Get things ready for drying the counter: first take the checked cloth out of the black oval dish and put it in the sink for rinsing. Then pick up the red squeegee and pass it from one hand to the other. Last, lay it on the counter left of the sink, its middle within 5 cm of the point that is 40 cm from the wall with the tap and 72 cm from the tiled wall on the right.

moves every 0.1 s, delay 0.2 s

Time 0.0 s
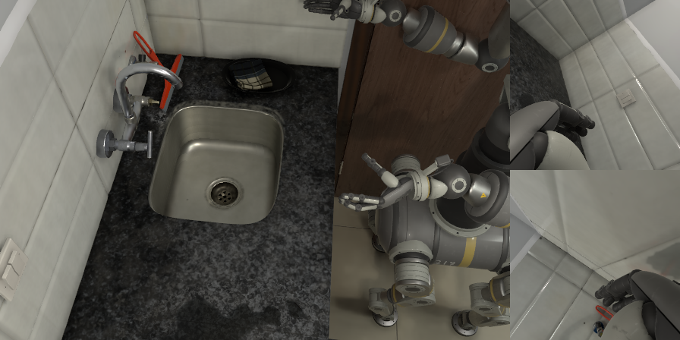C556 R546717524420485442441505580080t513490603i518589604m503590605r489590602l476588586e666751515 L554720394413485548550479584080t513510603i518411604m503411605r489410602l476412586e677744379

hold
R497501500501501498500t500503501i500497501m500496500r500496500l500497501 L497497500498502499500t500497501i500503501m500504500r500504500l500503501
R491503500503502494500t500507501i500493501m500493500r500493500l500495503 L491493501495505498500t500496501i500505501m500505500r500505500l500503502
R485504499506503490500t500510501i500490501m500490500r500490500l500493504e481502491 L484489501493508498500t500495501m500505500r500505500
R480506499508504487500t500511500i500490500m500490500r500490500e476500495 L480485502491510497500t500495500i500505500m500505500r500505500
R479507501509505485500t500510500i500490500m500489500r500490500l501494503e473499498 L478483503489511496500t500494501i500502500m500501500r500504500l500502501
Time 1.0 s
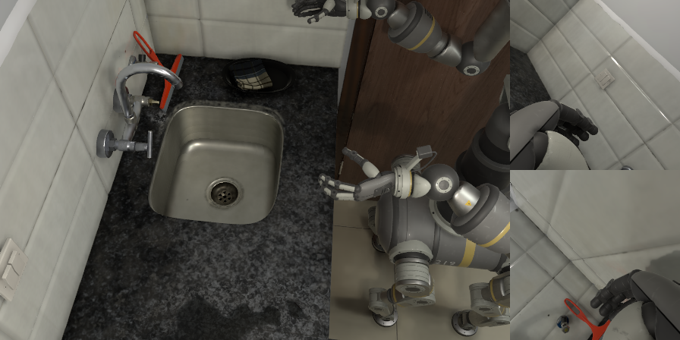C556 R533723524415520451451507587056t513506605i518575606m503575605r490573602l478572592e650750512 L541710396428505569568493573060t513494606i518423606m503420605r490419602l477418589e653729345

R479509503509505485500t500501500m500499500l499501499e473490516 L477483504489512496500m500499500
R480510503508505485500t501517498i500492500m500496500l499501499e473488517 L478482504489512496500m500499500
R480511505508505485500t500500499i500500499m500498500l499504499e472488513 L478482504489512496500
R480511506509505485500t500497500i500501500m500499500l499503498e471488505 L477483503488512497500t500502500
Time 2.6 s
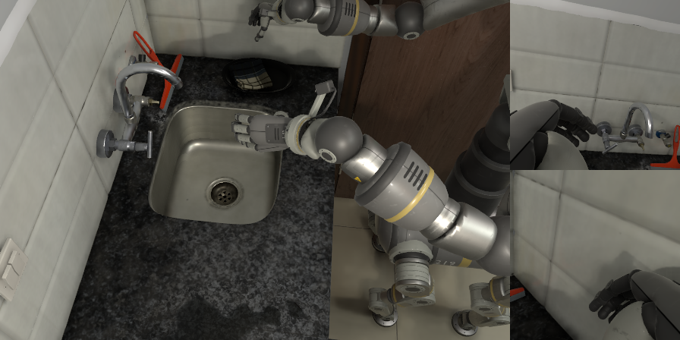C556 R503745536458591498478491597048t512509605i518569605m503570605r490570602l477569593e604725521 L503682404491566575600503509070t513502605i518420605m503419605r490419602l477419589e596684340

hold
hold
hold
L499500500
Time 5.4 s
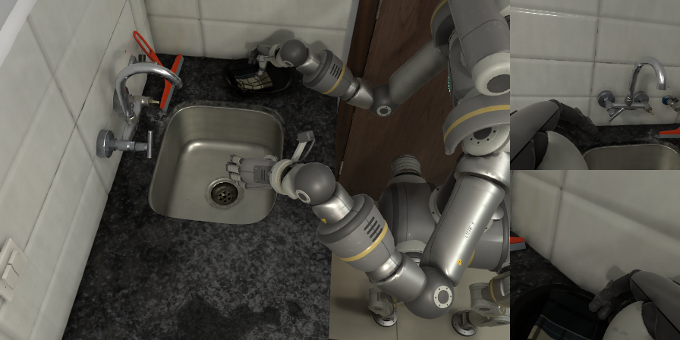C556 R503783536458591499478491597048t512509605i518569605m503570605r490570602l477569593e597782502 L502718404495569572600503505070t513502605i518420605m503419605r490419602l477419589e583733337

hold
R499502499
R497504499e500500504
R496505499e500500507
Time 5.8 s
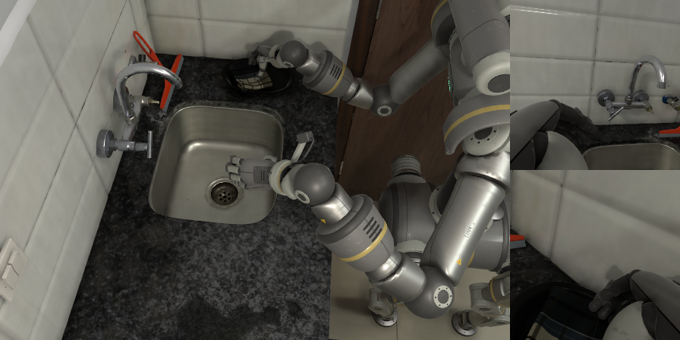C556 R503784536458591499478491597048t512509605i518569605m503570605r490570602l477569593e597782502 L501719404495569572600502505070t513502605i518420605m503419605r490419602l477419589e583734337

R496505499e500500506
R496505499500500501500e500500505
R497505499e500500505
R498505499e501500505
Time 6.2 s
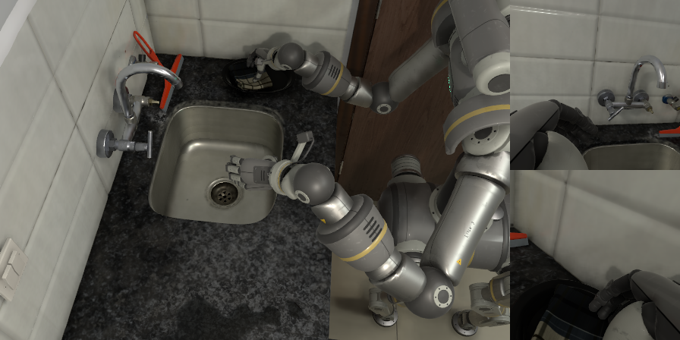C556 R501786535458591499478491597048t512509605i518569605m503570605r490570602l477569593e597782505 L501719404495569572600502505070t513502605i518420605m503419605r490419602l477419589e583734337

R499506500e502501506
R500506500e502501506
R500507500e502501505
R500506500e502501504
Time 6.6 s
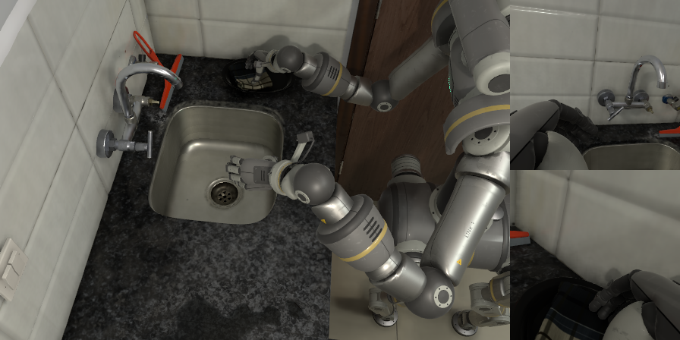C556 R500788535458591499478491597048t512509605i518569605m503570605r490570602l477569593e597782507 L501719404495569572600502505070t513502605i518420605m503419605r490419602l477419589e583734337

R501506500e502501505
R500507500l499503498e502501505
R500508500l499504498e502501505
R500500500500500500500l499504498
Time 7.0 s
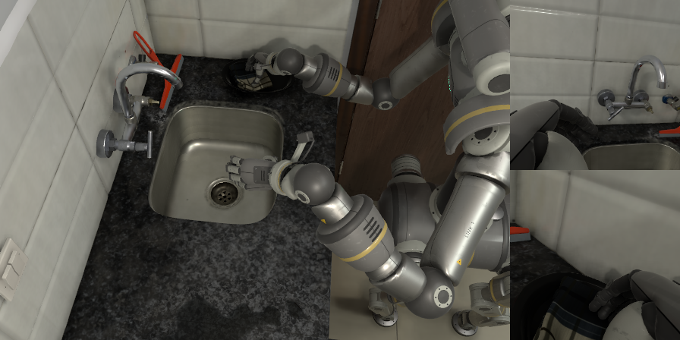C556 R500790535458591499478490597048t513509605i518569605m503570605r490570602l478570593e598783509 L501719404495569572600502505070t513502605i518420605m503419605r490419602l477419589e583734337

Rl498505497
hold
R500501500499500500500l498506496
Rr499499500l498503497
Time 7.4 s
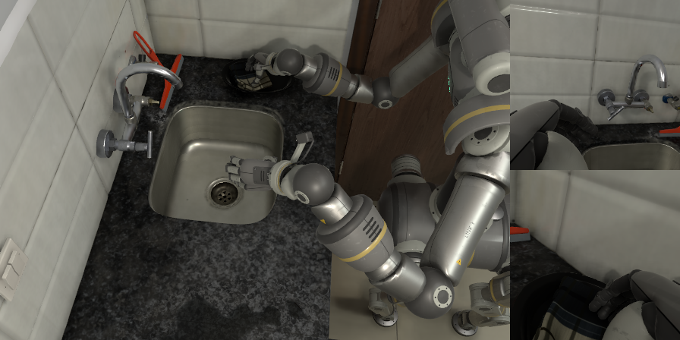C556 R500790535458591500478490597048t513509605i518569605m503570605r490570602l477573591e598783510 L501719404495569572600502505070t513502605i518420605m503419605r490419602l477419589e583734337

Rl500500499
Rt499501500i500499500m500499500l501493502 L500500500
Rt500504500i500496500m500496500r500496500l501488503
Rt500505500i500495500m500495500r500495500l501488502
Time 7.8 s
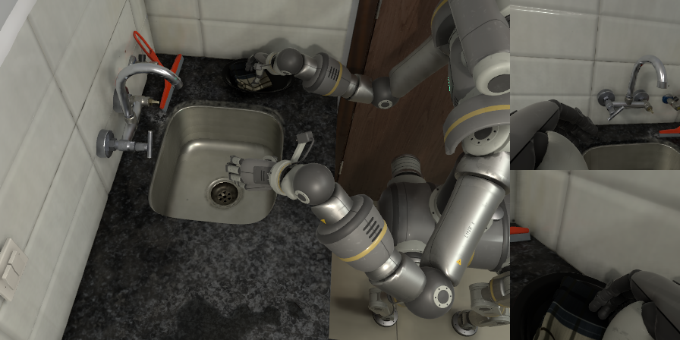C556 R500789535458591499478491597047t513509605i518569605m503570605r489570602l476574589e598783510 L501719404495569572600502505070t513502605i518420605m503419605r490419602l477419589e583734337

R500502500i500495500m500495500r500495500l500491501
Rt499504500i500495500m500495500r500495500l500494500
Rt499504500i500495500m500495500r500495500l500495500
Rt499504500i500495500m500495500r500495500l500495500
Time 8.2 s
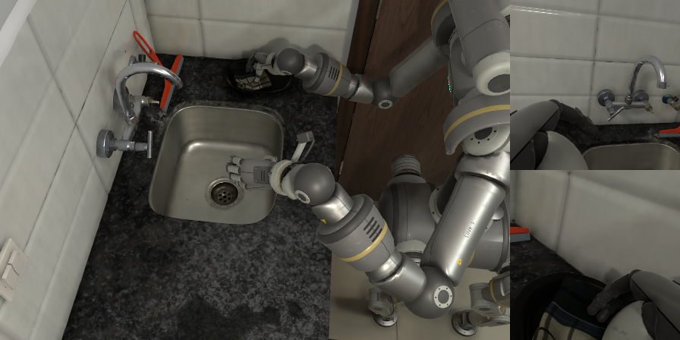C556 R500789535457591499478490597037t513514605i518563605m503564605r490565602l477562592e598783510 L501719404495569572600502505070t513502605i518420605m503419605r490419602l477419589e583734337

Rt500505500i500495500m500495500r500495500l500495500
Rt500505500i500495500m500495500r500495500l500495500
Rt500505500i500495500m500494500r499496500l500495500
Rt500505500i500495500m500494500r499496500l500495500
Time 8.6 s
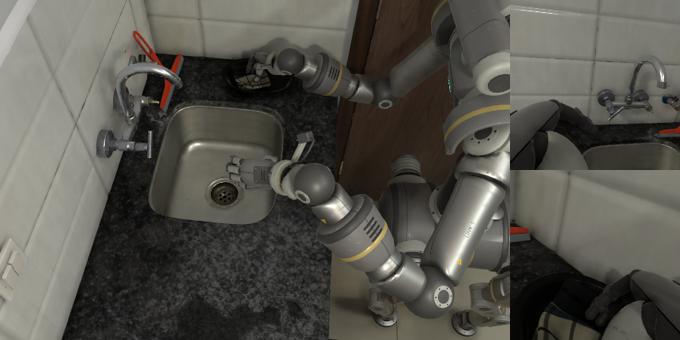C556 R500789535458591499478490597026t513518605i518557605m503559606r490559602l477557592e598783510 L501719404495569572600502505070t513502605i518420605m503419605r490419602l477419589e583734337

Rt499506500i500495500m500494500r500496500l500495500
Rt499506500i500494500m500494500r500496500l500495500
Rt500506500i500494500m500494500r500496500l500495500
Rt500507499i500494499m500494499r500496501l500495500
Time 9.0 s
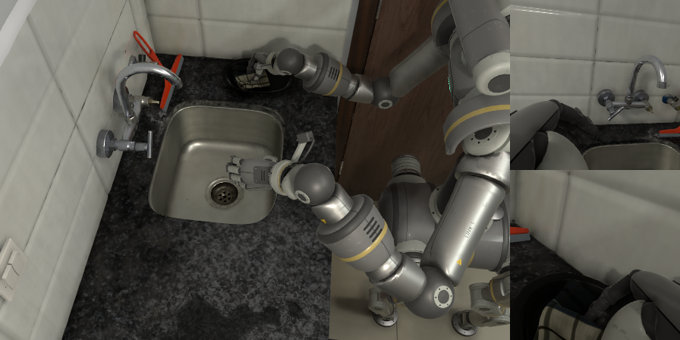C556 R500789535458591499478490597015t513523605i518551606m503552606r490554602l477551592e598783510 L501719404495569572600502505070t513502605i518420605m503419605r490419602l477419589e583734337

Rt500508499i500493499m500493499r500496501l500494500
R500502499499500499500t500509499i500493499m500493499r500496500l500494500
Rt500503499m500493499r500495500l500494500
R500502500i500493499m500492499r500495500l500495499
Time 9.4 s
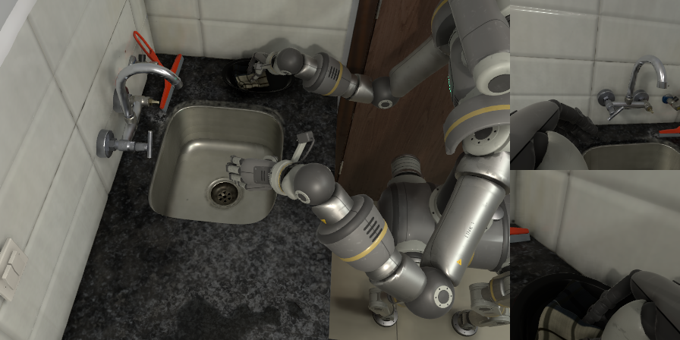C556 R500789535458591499478491597008t513525606i518546606m503547607r490549602l477545592e598783510 L501719404495569572600502505070t513502605i518420605m503419605r490419602l477419589e583734337

R500502500i500493498m500492498r500495500
Rt500510498i499497499m500497498r500494500
Rt502527492i498491496m501493496r500494500l499499500
R500502499t505541482i498484492m502490494
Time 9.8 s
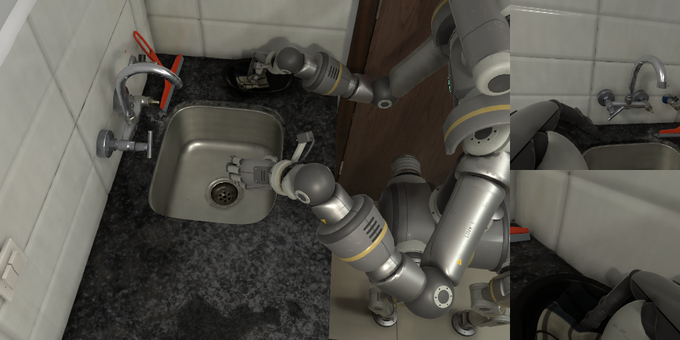C556 R500789535458591499478491597007t512522606i518541605m503543607r490543602l478540591e598782510 L501719404495569572600502505070t513502605i518420605m503419605r490419602l477419589e583734337

Rt507545475i498480488m502487492
Rr501494497
Ri498479488
R500502500r501494497
